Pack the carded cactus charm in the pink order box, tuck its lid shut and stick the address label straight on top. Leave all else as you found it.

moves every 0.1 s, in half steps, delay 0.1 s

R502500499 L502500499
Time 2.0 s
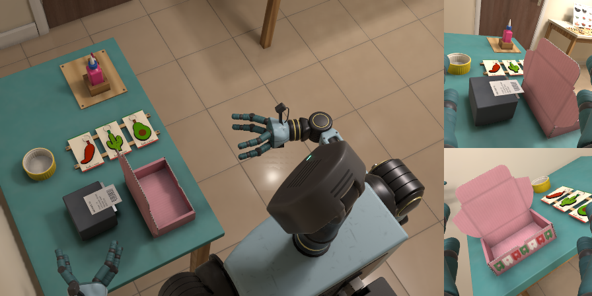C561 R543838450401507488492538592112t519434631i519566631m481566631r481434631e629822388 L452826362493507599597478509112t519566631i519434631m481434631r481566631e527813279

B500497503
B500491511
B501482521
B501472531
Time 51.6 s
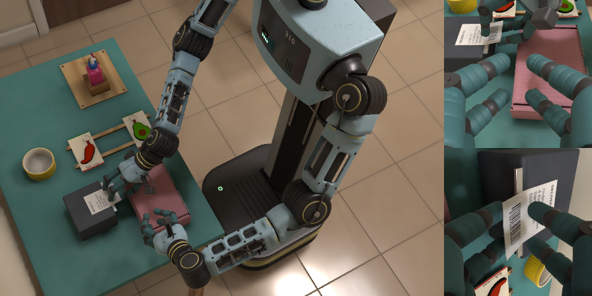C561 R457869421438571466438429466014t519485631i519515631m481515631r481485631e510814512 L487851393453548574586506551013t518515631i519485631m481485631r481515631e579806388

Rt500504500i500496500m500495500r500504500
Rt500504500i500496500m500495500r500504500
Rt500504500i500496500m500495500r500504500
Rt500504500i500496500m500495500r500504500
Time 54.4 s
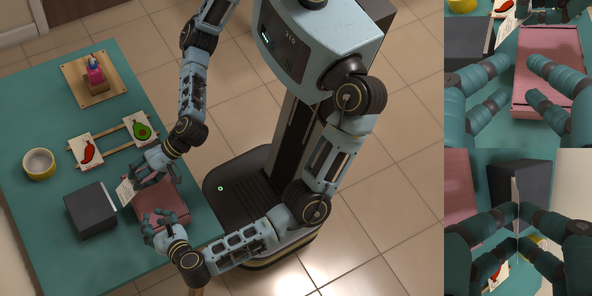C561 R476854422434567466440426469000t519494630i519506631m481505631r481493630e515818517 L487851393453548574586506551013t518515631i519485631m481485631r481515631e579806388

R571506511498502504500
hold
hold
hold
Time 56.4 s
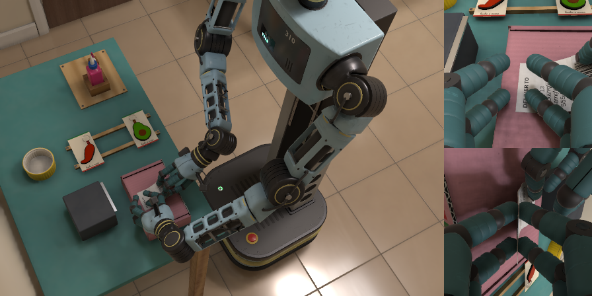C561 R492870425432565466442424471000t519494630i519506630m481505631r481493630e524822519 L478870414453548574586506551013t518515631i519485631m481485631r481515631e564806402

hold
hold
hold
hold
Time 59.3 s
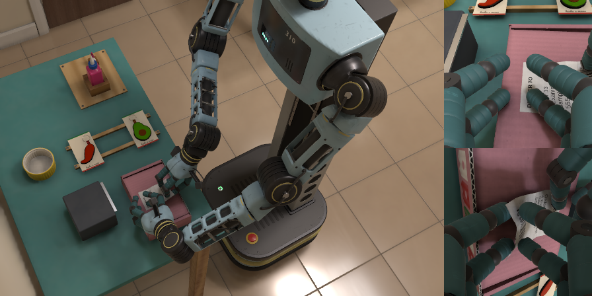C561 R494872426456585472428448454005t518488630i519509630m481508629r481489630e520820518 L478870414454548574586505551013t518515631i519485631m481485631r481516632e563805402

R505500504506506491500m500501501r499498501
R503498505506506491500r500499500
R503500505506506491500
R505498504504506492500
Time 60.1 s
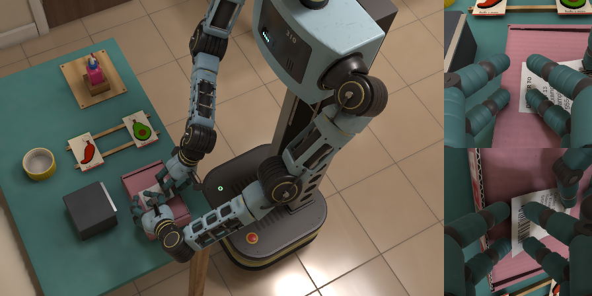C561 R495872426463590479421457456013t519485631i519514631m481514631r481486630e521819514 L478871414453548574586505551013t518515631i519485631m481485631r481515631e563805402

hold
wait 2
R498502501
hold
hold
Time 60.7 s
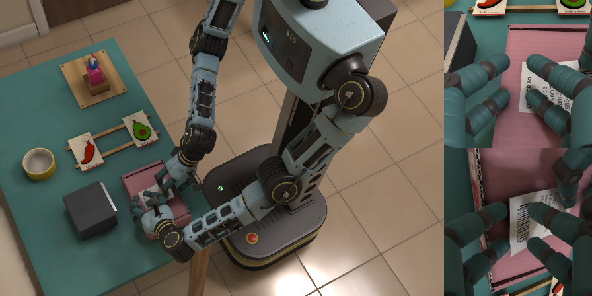C561 R495872426463590479421457456016t519484631i519516631m481516631r481484630e521819514 L478871414453548574586505551013t518515631i519485631m481485631r481515631e563805402

hold
R505498504497498507500
R512496506492498513500 L501504502
R517496510490496517500 L501492502
R517494510488496518500 L504482499
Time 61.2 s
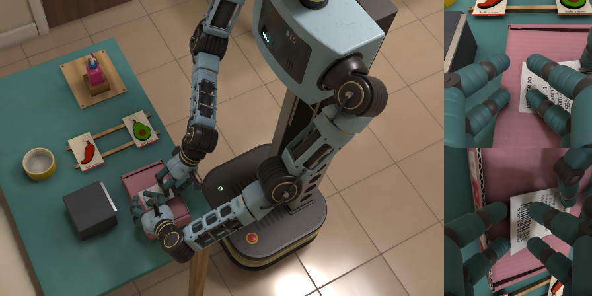C561 R496872427460589477423454456016t519484631i519516631m481516631r481484630e521820516 L478871414453548574586505551013t518515631i519485631m481485631r481515631e563805402

R509478506486498525500 L518480480
R500464500484500529500e495502521 L534486461
R476466487484500529500 L543492447
R451480476486500522500 L544496444501498502500r500501500
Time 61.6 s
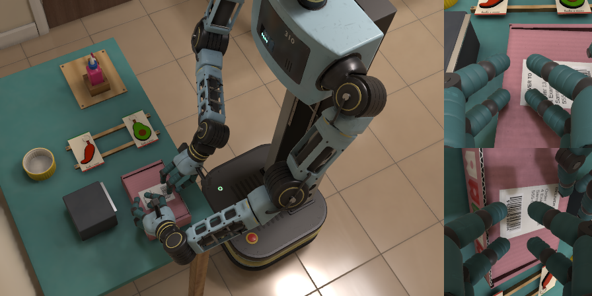C561 R497869427449581470431441459016t519484631i519516631m481516631r481484630e522821520 L480868411453549574586506551013t518515631i519485631m481485631r481514631e569808399

R428498465488500518500 L531504461
R418506460492500516500 L516512481
R420512464492500513500 L505516497
R429516469493500510500 L501516502
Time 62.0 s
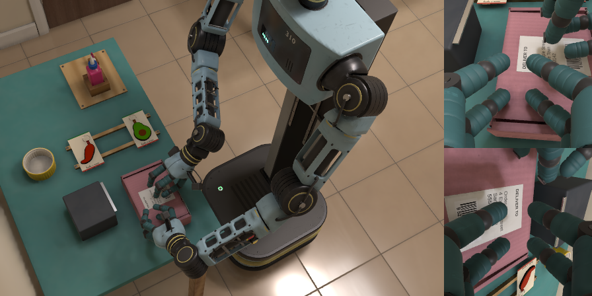C561 R486867422439571465439430463016t519484631i519516631m481516631r481484630e519820517 L486869403452548574585506552013t518515631i519485631m481485631r481515631e572808396

R451524479495498506500 L502510503
R475530489
R501524502
R524514513
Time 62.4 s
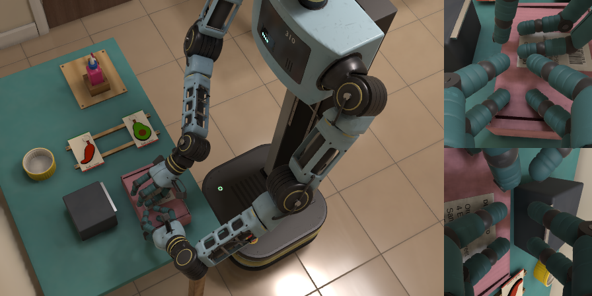C561 R476870417436567462442426465016t519484631i519516631m481516631r481484630e517817512 L485871403452548574586506552013t518515631i519485631m481485631r481515631e569807397

R537506521e507508520
R541504523
R541502523r500499501
R539502521t500499501
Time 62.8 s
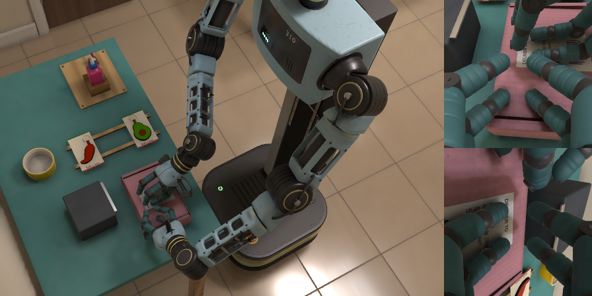C561 R481872419436567462443426465016t519484630i519516631m481516631r481485630e519819515 L485871403452548574585506552013t518515631i519485631m481485631r481514631e569806397

R541502520 L501504502r500501501
R539502521
R541504523
R538502522 Lr500501501
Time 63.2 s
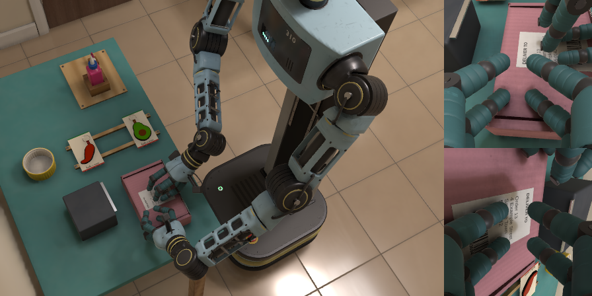C561 R488872423436567462443426465015t519485631i519516631m481516631r481485631e521820519 L485871403452548574586506552013t518515631i519485631m481485631r481515631e568806397

R528502515
hold
hold
hold
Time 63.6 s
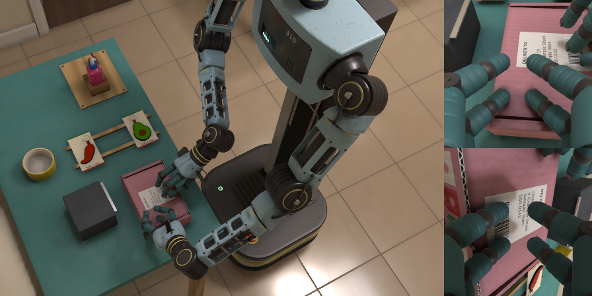C561 R493873426436567462443426465015t519485631i519516631m481516631r481485631e523822522 L485871403452548574586506552013t518515631i519485631m481485631r481515631e568806397

Rr500498500
Rt500498500 Lr500502501
R498488504t500485500i500512500m500512500r500484500 L503492500t500511500i500489500m500489500r500514501
R493466507500498500500t500482500r500482500 L505470497t500513500i500486500m500487500r500518500
R476446522500488500500t500483500r500482500e463494538 L517448483r500520500
R453434541498476501500r500492500e436484572 L538432461r500507499
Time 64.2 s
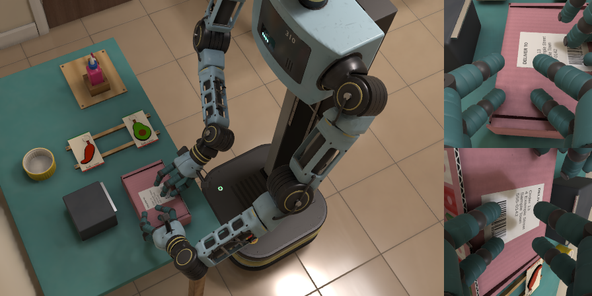C561 R493871426437567462442426465033t519474631i519523631m481524631r481475631e523822522 L485869403452548574586506552029t518523632i519478632m481478631r481524632e570807396

R432428560498464501500t500501500r500501500 L554426442r500499500
R417426569498456501500t500505500r500505500 L562424429r500496500
R410424574500454500500t500506500 L565424422
R407424573500452500500 L565424419
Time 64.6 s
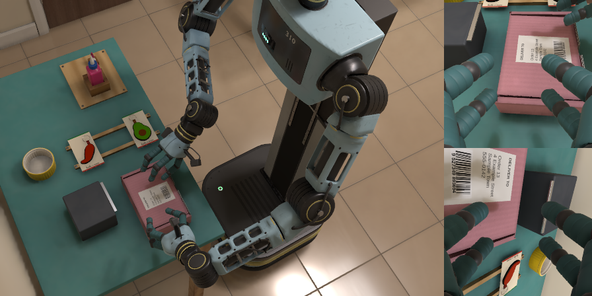C561 R483859434445567451450426455043t519469631i519528631m481528631r481469631e511818538 L493858393452549573585506552040t518528631i519472631m481472631r481530631e583809390

R425436560500460500500 L556436433
R455458537498476501500 L535460460
hold
hold
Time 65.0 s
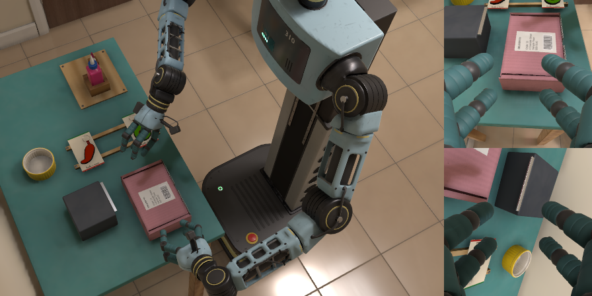C561 R470849444458567439461426445040t519472631i519528631m481528631r481471631e499805554 L502847382452548573585506552040t518528631i519472631m481472631r481529631e591806384

hold
hold
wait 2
R502498503
R503498505
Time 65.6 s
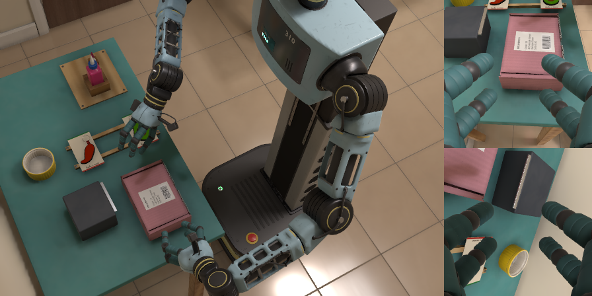C561 R470848444458567439462426445040t519472631i519528631m481528631r481472631e498805555 L502846381452548574586506552040t518528631i519472631m481472631r481529631e591806384

hold
hold
hold
hold
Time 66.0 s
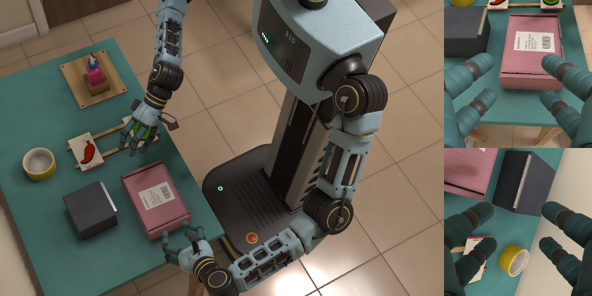C561 R470848445458567439462426445040t519472631i519528631m481528631r481472631e498804555 L503846381452548574586506552040t518528631i519472631m481472631r481529631e591806384

hold
hold
hold
hold
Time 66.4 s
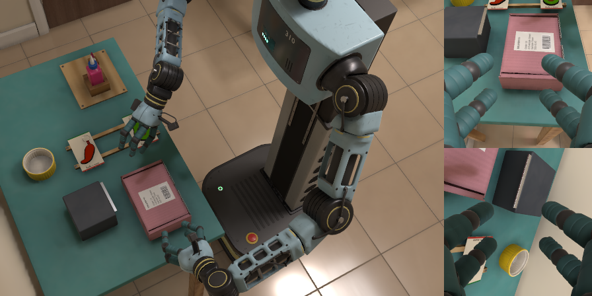C561 R470848445458567439462426445040t519472631i519528631m481528631r481472631e498804555 L502846381452548574586506552040t518528631i519472631m481472631r481529631e591806384

hold
hold
hold
hold
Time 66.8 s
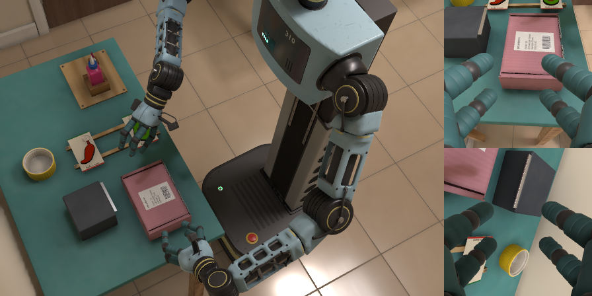C561 R470848445458567439462426445040t519472631i519528631m481528631r481472631e498804555 L502846381452548574586506552040t518528631i519472631m481472631r481529631e591806384

done
